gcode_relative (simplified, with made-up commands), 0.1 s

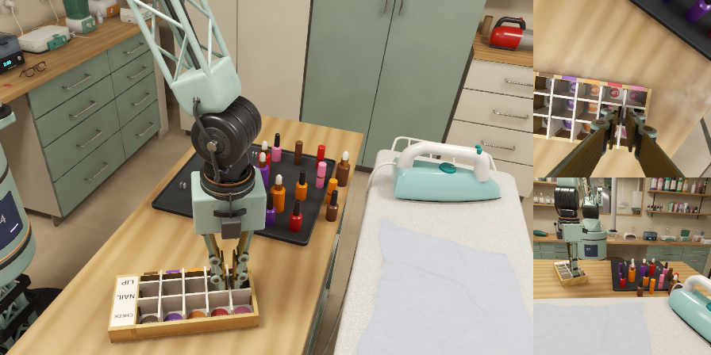R 735 -26 60, 0 0 -100, 89 45 0, 14. Camera 956 -569 729, -22 78 -58, 95 30 4

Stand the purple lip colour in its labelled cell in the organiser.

G91 G1 X-0.2 Y0.1 Z3.5
